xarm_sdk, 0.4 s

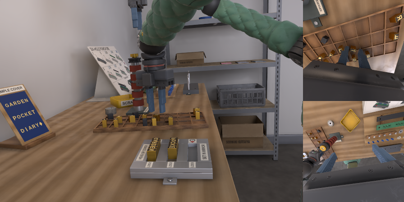R 766 -232 329, 0 0 -100, 0 -100 0, 110. L 682 81 50, 0 0 -100, -89 47 0, 29. Camera 610 861 234, 11 -97 -20, -99 -10 -7
right.set_servo_cartesian([765.9, -232.5, 329.5, 180.0, 0.1, 0.0])
right.set_gripper_position(850)
left.set_servo_cartesian([682.4, 80.6, 50.0, 179.9, 0.1, -117.7])
left.set_gripper_position(223)

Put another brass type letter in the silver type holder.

right.set_servo_cartesian([766.2, -232.4, 329.3, 179.9, 0.0, 0.0])
left.set_servo_cartesian([682.3, 80.4, 31.7, 179.9, 0.1, -117.8])
